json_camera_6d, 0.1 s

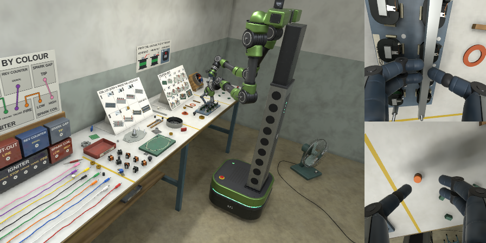R 268 -339 2577, -9 89 44, 68 -27 68, 44, tips 0 -31 145, 12 30 147, -12 31 147. L 198 -145 2293, -21 84 50, -84 -42 35, 5, tips 0 12 128, 12 -10 130, -12 -10 130. Base. Camera 914, 9 -89 -45
{"right": {"position": [0.268, -0.339, 2.577], "rotation": [-0.730, -0.362, 0.580, 0.678, -0.270, 0.684], "gripper": 0.044, "thumb": [0.000, -0.031, 0.145], "index": [0.012, 0.030, 0.147], "middle": [-0.012, 0.031, 0.147]}, "left": {"position": [0.198, -0.145, 2.293], "rotation": [-0.503, 0.344, -0.793, -0.839, -0.415, 0.352], "gripper": 0.005, "thumb": [0.000, 0.012, 0.128], "index": [0.012, -0.010, 0.130], "middle": [-0.012, -0.010, 0.130]}, "base": [0.000, 0.000, 0.000]}

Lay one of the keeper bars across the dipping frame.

{"right": {"position": [0.268, -0.339, 2.576], "rotation": [-0.730, -0.362, 0.580, 0.678, -0.271, 0.683], "gripper": 0.044, "thumb": [0.000, -0.031, 0.145], "index": [0.012, 0.030, 0.147], "middle": [-0.012, 0.031, 0.147]}, "left": {"position": [0.198, -0.145, 2.292], "rotation": [-0.502, 0.344, -0.793, -0.839, -0.415, 0.351], "gripper": 0.000, "thumb": [0.000, 0.009, 0.127], "index": [0.012, -0.008, 0.129], "middle": [-0.012, -0.008, 0.129]}, "base": [0.000, 0.000, 0.000]}
